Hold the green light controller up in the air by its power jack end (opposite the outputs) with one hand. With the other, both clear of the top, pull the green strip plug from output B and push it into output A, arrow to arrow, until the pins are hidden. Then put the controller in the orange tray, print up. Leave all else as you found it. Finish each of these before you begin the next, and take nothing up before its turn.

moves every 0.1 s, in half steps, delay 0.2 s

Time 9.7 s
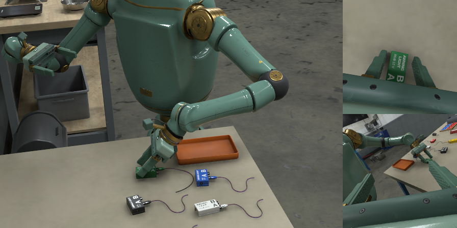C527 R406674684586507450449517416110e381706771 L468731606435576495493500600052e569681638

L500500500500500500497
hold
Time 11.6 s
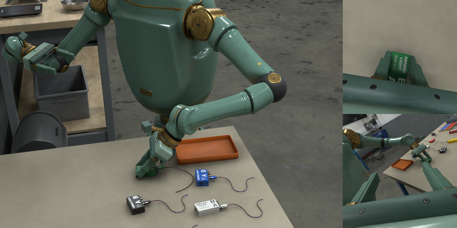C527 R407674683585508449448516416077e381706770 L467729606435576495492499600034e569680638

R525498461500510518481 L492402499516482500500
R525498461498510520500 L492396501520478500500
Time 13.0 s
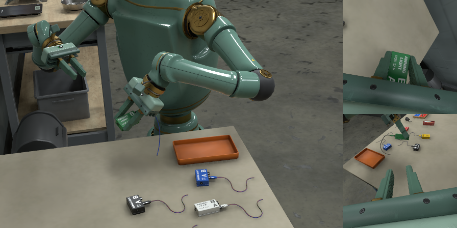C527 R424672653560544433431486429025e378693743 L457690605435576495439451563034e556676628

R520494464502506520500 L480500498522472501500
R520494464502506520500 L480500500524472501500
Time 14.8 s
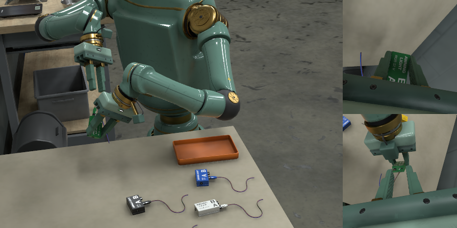C527 R441670618510575434441451436025e393651709 L437698603436577496437445445034e531691629

R483532488501502508500 L496502500506492501500
R487522492
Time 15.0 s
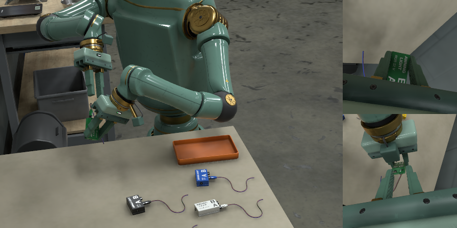C527 R438676616506576435442450436025e393650708 L436699603436576495442448437034e530692630

R495514495502500502500
R498506500 L500498502
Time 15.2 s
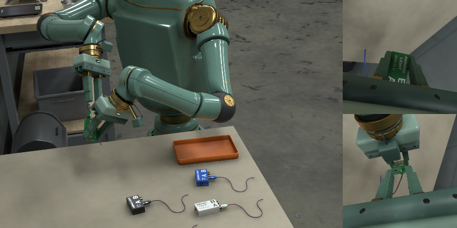C527 R437678615504576435443449436025e394651708 L435700603436576495443448436034e530692630

hold
hold
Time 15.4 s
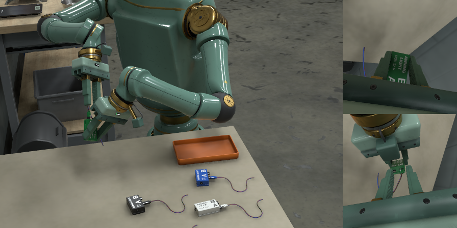C527 R437679614504577436443449435025e394651708 L435700603436576495443448436034e530692630

hold
hold
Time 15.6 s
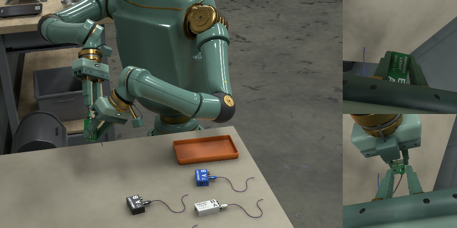C527 R437679615504577436443449435025e394651708 L435700603436576495443448436034e530692630

L502498502
R500498502
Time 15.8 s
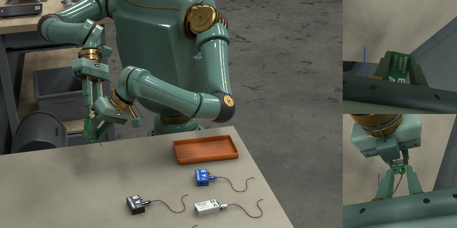C527 R436679615504577436443449435025e394651708 L435700603436576495443448436034e530692630

hold
hold
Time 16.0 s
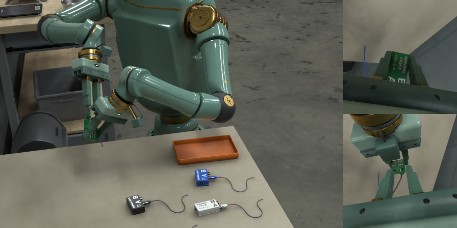C527 R436679615504577436443449435025e394651708 L435700603436576495443448436034e530692630

hold
R496502501
R492508501498502502496
R488514497 L500498502
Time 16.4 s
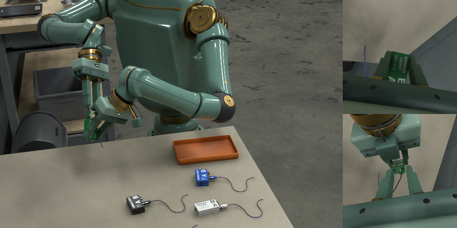C527 R436679615504577436443449435025e394651708 L435700603436576495443448436034e530692630

R491518495
R495518491
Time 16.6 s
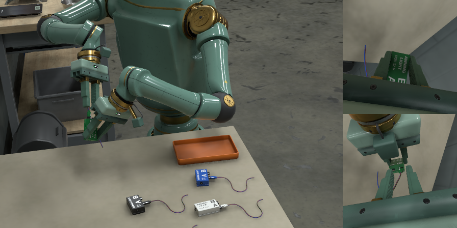C527 R435681614502576435443448436021e393652708 L435700603436576495443448436034e530692630

R497514492
R501508494
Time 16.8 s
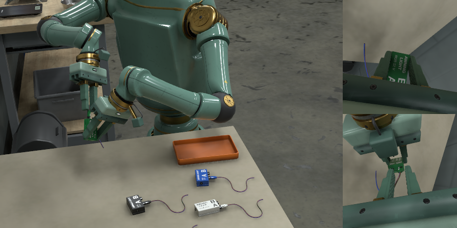C527 R434683613503576435443448436021e393653708 L435700603436576495443448436034e530692630

R500504496
R500502498
